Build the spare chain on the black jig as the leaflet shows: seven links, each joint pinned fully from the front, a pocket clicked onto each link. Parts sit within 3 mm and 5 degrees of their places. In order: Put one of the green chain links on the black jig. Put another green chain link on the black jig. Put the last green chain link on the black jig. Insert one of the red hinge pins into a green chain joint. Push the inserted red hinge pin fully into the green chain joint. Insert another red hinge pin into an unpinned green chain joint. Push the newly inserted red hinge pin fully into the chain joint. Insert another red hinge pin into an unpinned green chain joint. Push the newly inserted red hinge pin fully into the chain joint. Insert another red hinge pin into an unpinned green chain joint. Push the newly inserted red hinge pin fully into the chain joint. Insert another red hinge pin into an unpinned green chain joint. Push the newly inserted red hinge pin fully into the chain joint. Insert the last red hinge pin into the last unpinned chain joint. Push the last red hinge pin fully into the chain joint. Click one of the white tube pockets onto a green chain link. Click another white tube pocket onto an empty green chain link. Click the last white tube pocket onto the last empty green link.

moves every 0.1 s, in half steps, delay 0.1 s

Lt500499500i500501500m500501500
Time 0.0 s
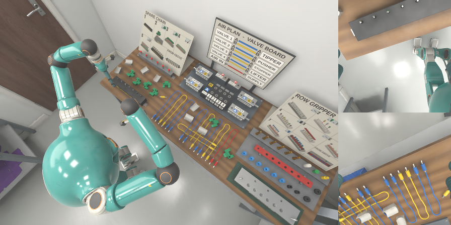C568 R450704311500600500453500588126t500425646i512574647m488574647e486672251 L395704389500600501547501412126t500575645i512426647m488426647e329681399

L504506509500488500500t500491500i500509500m500509500
L509518523500470500500t500488500i500512500m500512500
L514530536500454500500t500489500i500511500m500511500
L518538547500440500500t500492500i500511500m500511500
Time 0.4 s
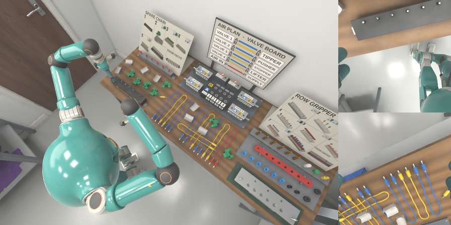C568 R450704311500600500453500588126t500425646i512574647m488574647e486672251 L397708394500600501565500424108t500564646i512438647m488438647e329682399

L519542553500432500500t500494500i500511500m500511500
L521542554500428500500t500494500i500511500m500511500
L521542554500428500500t500494500i500511500m500511500
L521544554500430500500t500493500i500510500m500510500
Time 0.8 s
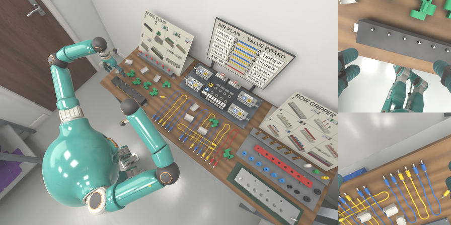C568 R450704311500600500453500588126t500425646i512574647m488574647e486672251 L401717406500600500595500468087t500556646i512451647m488451647e330681399

L521548554502430500500t500492500i500504500m500504500
L521550552502430500500t500492500i500504500m500504500
L521554552500430500500t500498500i500501500m500501500
L521558554500430498500t500496499i500508499m500508499
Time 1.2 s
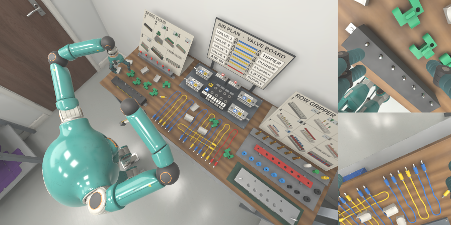C568 R450704311500600500453500588126t500425646i512574647m488574647e486672251 L406728418499600499598501521074t500548646i512457647m488457647e334675398

L519564551502432498500t500499500i500501500m500501500
L518572547502438500500t500496500e546474496
L512568536500454500500t500492500i500504500m500504500e544484498
L506556520500474498500t500497500i500499500m500499500e529494500
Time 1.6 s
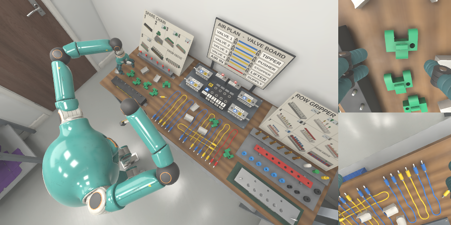C568 R450704311500600500453500588126t500425646i512574647m488574647e486672251 L410743428499600499578501562067t500543646i512459647m488459647e344669397

L502532509500490498500e512500501
L502512502t500502500e504502501
hold
hold
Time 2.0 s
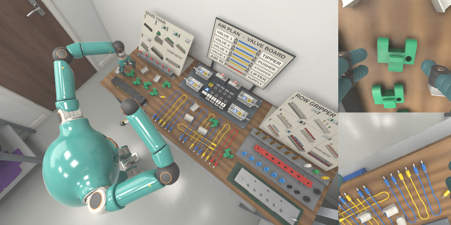C568 R450704311500600500453500588126t500425646i512574647m488574647e486672251 L410748429500600500576500565067t500543646i512458647m488458647e346669397

L500502500
L500516502
L501532504502500500500
L501538504
L500532502
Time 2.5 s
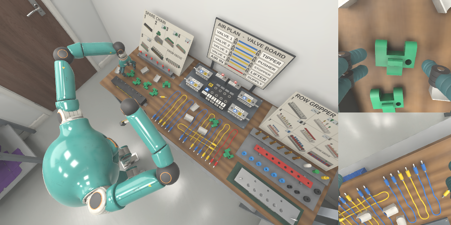C568 R450704311500600500453500588126t500425646i512574647m488574647e486672251 L410752430500600500576500565067t500543646i512458647m488458647e348669397

L498518500
hold
L500500500
hold
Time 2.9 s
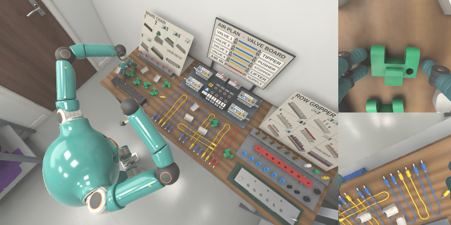C568 R450704311500600500453500588126t500425646i512574647m488574647e486672251 L410756430500600500576500565067t500543646i512458647m488458647e349669397

Lt500496500i500504500m500504500
L500502500t500495500i500505500m500505500
L500504500t500495500i500505500m500505500
Lt500495500i500505500m500505500
Lt500495500i500505500m500505500
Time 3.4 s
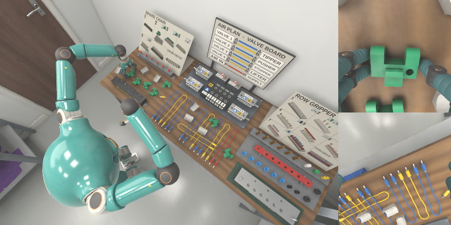C568 R450704311500600500453500588126t500425646i512574647m488574647e486672251 L410756430500600500576500565057t500538646i512463647m488463647e349669397

Lt500495500i500505500m500505500
Lt500499500i500501500m500501500
Lt500489498i500508499m500508499
Lt500477493i500516496m500516496
L500496500t500469490i500523494m500524494
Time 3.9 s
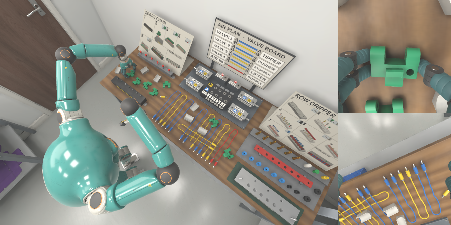C568 R450704311500600500453500588126t500425646i512574647m488574647e486672251 L410756430500600500576500565050t500534645i512466647m488466647e349669397

L498476498t500471490i500523494
L494454492t500470490i500525494m500525494
L478442479500496500500
L461440465500492500500m500525493
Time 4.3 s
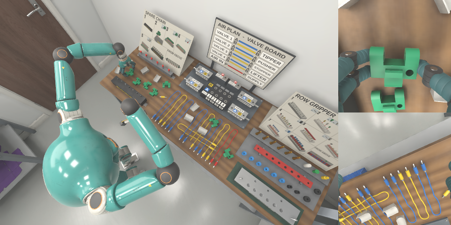C568 R450704311500600500453500588126t500425646i512574647m488574647e486672251 L408748428500600501575499566049t500533645i512467647m488467647e341670397

L447452451498488502500e404596515
L439464445498486502500e418614510
L435472444500486502500e429598496
L436480449500486502500
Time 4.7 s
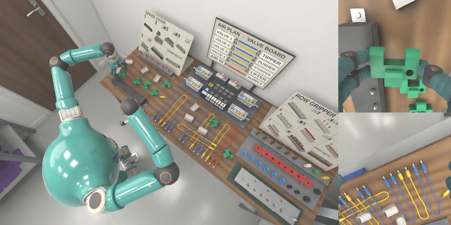C568 R450704311500600500453500588126t500425646i512574647m488574647e486672251 L395739416501600500568499573049t500533645i512467647m488467647e323693399

L450492460500488502500
L467502474500492502500e470516487
L483506486e485498493
Le493492496
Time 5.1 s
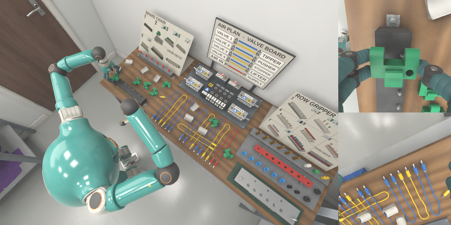C568 R450704311500600500453500588126t500425646i512574647m488574647e486672251 L387738410501600501563499578049t500533645i512467647m488467647e316700397

hold
hold
L498506502498502502500
L495512503496504501500
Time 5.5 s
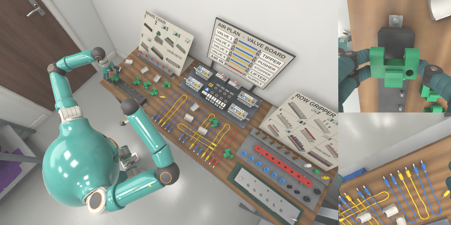C568 R450704311500600500453500588126t500425646i512574647m488574647e486672251 L387739410500600500564500577049t500533645i512467647m488467647e315699396

L498516502
L500518500
L500518500
L500518500
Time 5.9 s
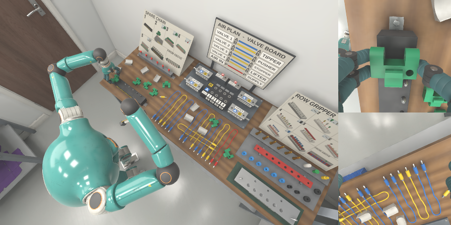C568 R450704311500600500453500588126t500425646i512574647m488574647e486672251 L387743410500600499565501576049t500533645i512467647m488467647e315700396

L500518500
L500514500
L500508500
hold
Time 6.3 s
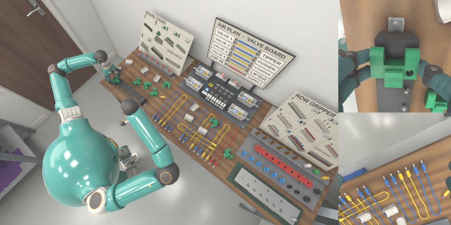C568 R450704311500600500453500588126t500425646i512574647m488574647e486672251 L387745410500600499565501576049t500533645i512467647m488467647e314700396

hold
L500500500t500485497i500513498m500513498
Lt500501500i500501500m500501500
Lt500501500i500499500m500499500
Lt500502500i500497500m500497500
Lt500503500i500496500m500496500
L500496500500502500500t500507500i500492500m500492500
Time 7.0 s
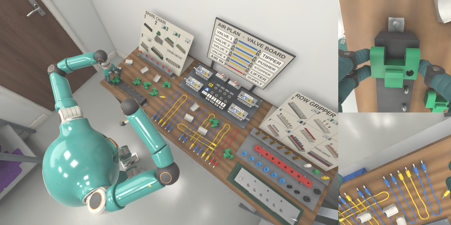C568 R450704311500600500453500588126t500425646i512574647m488574647e486672251 L387745410500600499565501576056t500537645i512464647m488464647e314701396

L504478501500512500500t500507500i500494500m500494500
L510460500500526500500
L520464500500546498500
L528478502500566498500
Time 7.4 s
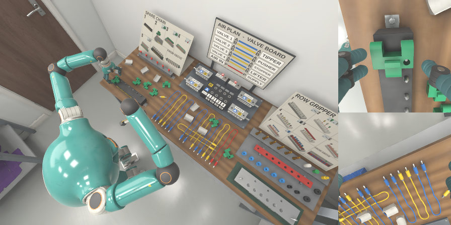C568 R450704311500600500453500588126t500425646i512574647m488574647e486672251 L389739410500600499579501562068t500543645i512458647m488458647e317698397

L530488503500576500500
L531492501500578498500
L531494501498578498500
L531496501498576498500
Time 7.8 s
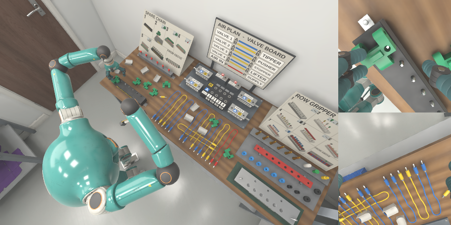C568 R450704311500600500453500588126t500425646i512574647m488574647e486672251 L396737411499600499600501507068t500543645i512458647m488458647e323691399

L530498503500576498500
L531498501500578498500
L531498501500578498500
L531498501498576498500
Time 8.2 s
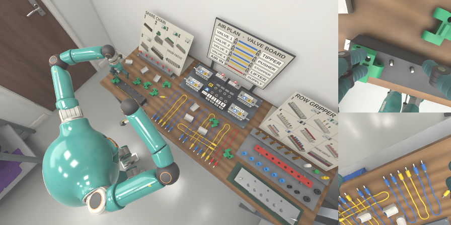C568 R450704311500600500453500588126t500425646i512574647m488574647e486672251 L403736411499600499587501450068t500543645i512458647m488458647e329683399

L530500503498576498500
L530502503500576498500
L528502502500578498500
L529502500498578498500e530472494
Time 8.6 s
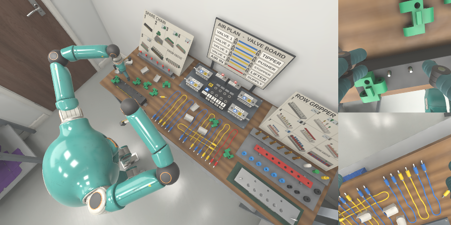C568 R450704311500600500453500588126t500425646i512574647m488574647e486672251 L409737411499600500544500410068t500543645i512458647m488458647e337672397

L531506501498576498500e532476495
L530508503500576498500e534474493
L530508503501578496500
L530514503500578498500
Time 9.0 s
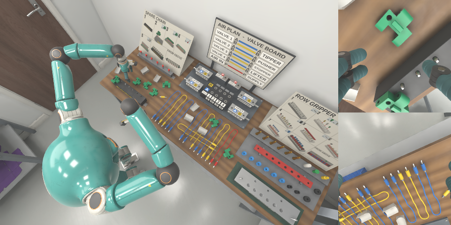C568 R450704311500600500453500588126t500425646i512574647m488574647e486672251 L416738412500600500487499401068t500543645i512458647m488458647e344667396

L528522502500576498500
L529528500500572498500
L520536500500554498500
L512538501500532500500
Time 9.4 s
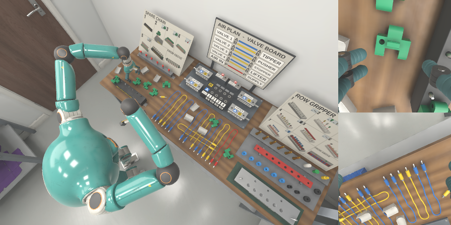C568 R450704311500600500453500588126t500425646i512574647m488574647e486672251 L422743412500600500442500418068t500543645i512458647m488458647e351665395

L504524501500516500500
L502508500
hold
hold
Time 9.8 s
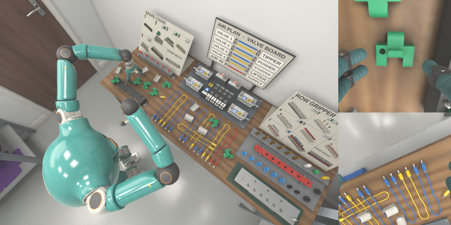C568 R450704311500600500453500588126t500425646i512574647m488574647e486672251 L423748412500600500434500425068t500543645i512458647m488458647e354665395

L500516500500498500500
L498534498
L498538498500498498500
L500532498
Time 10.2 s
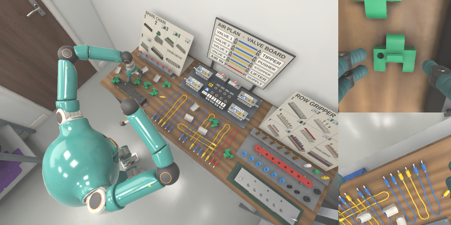C568 R450704311500600500453500588126t500425646i512574647m488574647e486672251 L423754412500600500435500424068t500543645i512458647m488458647e356666396

L500518498498498500500
L500506500
hold
hold
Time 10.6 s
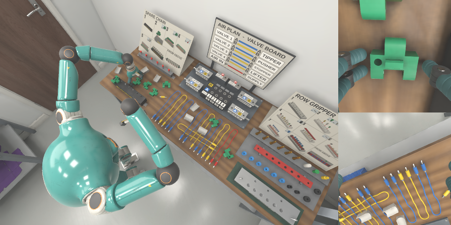C568 R450704311500600500453500588126t500425646i512574647m488574647e486672251 L423756411500600499435499424068t500543645i512458647m488458647e357666396

L500502498t500496500i500504500m500504500
Lt500495500i500505500m500505500
L500502500t500495500m500505500
Lt500495500i500505500m500505500
Lt500495500i500505500m500505500
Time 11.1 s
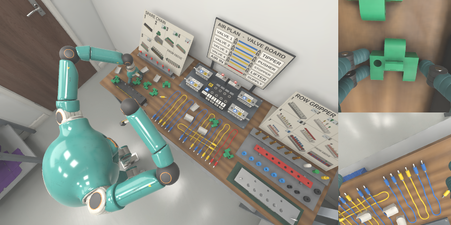C568 R450704311500600500453500588126t500425646i512574647m488574647e486672251 L423756411500600499435500424058t500538645i512463647m488463647e357666396

Lt500495500i500505500m500505500
Lt500499500i500505500m500505500
Lt500495499i500504499m500504499
L500496500t500483496i500512497m500512497
L498478500t500471492i500520495m500520495
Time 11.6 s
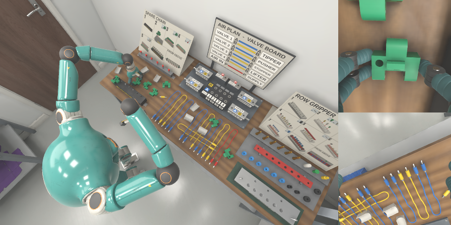C568 R450704311500600500453500588126t500425646i512574647m488574647e486672251 L423756411500600499435499424052t500536645i512466647m488466647e357666396

L493454496t500470490i500522494m500522494
L475438492t500469490i500523494m500523494
L454436488i500524494
L435448481t500470490m500524494
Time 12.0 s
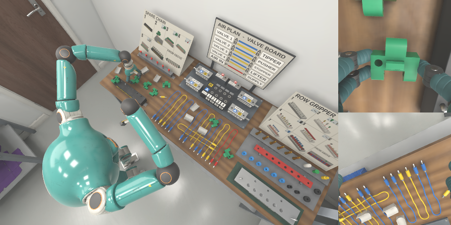C568 R450704311500600500453500588126t500425646i512574647m488574647e486672251 L419746410500600500435500424049t500534645i512467646m488467646e345667396

L423464479500498500500
L419478478
L421484478
L438496482
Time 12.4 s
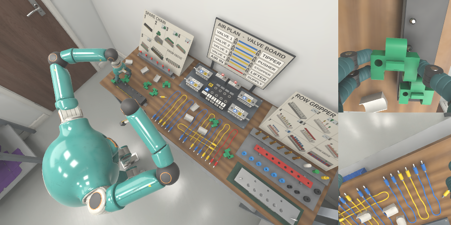C568 R450704311500600500453500588126t500425646i512574647m488574647e486672251 L402738406502600500437501423049t500534645i512467646m488467646e325688399

L459506489e471536493
L479506495e487510495
L492502498500498502500e498506500
Le502498500
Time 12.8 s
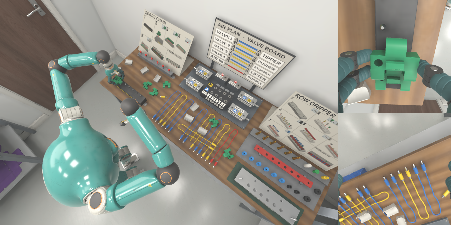C568 R450704311500600500453500588126t500425646i512574647m488574647e486672251 L394738404501600500437500423049t500534645i512467646m488467646e320694398

hold
hold
L500504502498500500500
L499508504494500499500
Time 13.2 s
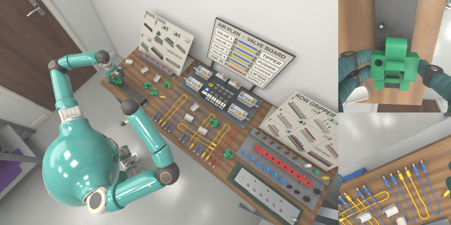C568 R450704311500600500453500588126t500425646i512574647m488574647e486672251 L394739404500600500437500422049t500534645i512467646m488467646e320694398

L500508502
L500508500
L500510500
L500512500
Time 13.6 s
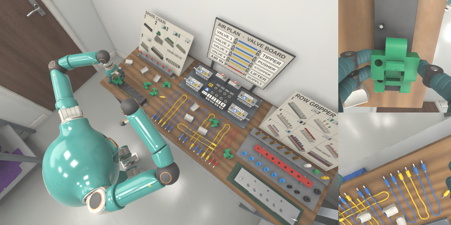C568 R450704311500600500453500588126t500425646i512574647m488574647e486672251 L394741404501600497437498422049t500534645i512467646m488467646e320694398

L500514500
L500516500500500498500
L500516500
L498514498
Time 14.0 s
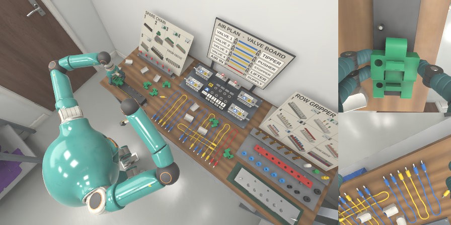C568 R450704311500600500453500588126t500425646i512574647m488574647e486672251 L394744404502600497437499422049t500534645i512467646m488467646e319696398

L500508498
hold
L500502500
hold
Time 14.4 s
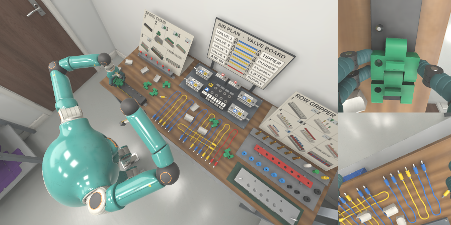C568 R450704311500600500453500588126t500425646i512574647m488574647e486672251 L394745404502600497437499422049t500534645i512467646m488467646e319696398

Lt500477493i500518496m500518496
L500500500t500492498i500506499m500506499
Lt500501500i500499500m500499500
Lt500502500i500498500m500498500
Lt500503500i500497500m500497500
Lt500503500i500496500m500496500
L502494500t500507500i500493500m500493500
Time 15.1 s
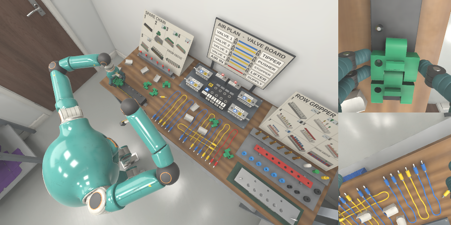C568 R450704311500600500453500588126t500425646i512574647m488574647e486672251 L394745404502600497437499422057t500538645i512463647m488463646e319696398

L510474500
L522458501
L553466500
L584484498502498502500
